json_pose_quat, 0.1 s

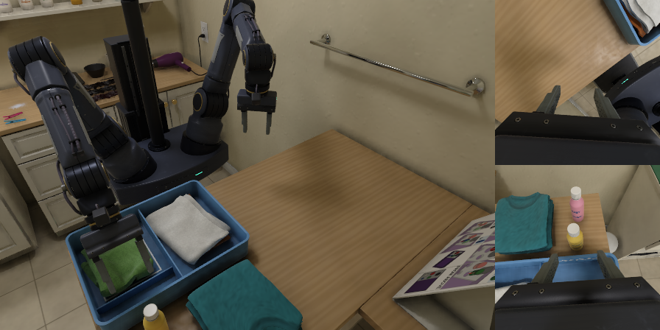R 588 -316 141, 64 0 -77, 0 -100 0, 70. L 378 181 222, 0 0 -100, -71 -71 0, 60. Base. Camera 1047 -347 733, -64 47 -61, 59 80 0
{"right": {"position": [0.588, -0.316, 0.141], "rotation": [0.000, -0.940, 0.001, -0.341], "gripper": 0.070}, "left": {"position": [0.378, 0.181, 0.222], "rotation": [0.000, 0.924, -0.383, -0.002], "gripper": 0.060}, "base": [0.000, 0.000, 0.000]}

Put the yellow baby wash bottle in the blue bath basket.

{"right": {"position": [0.588, -0.315, 0.141]}, "left": {"position": [0.377, 0.181, 0.222], "rotation": [0.000, 0.924, -0.383, -0.001]}, "base": [0.018, -0.001, -0.001]}
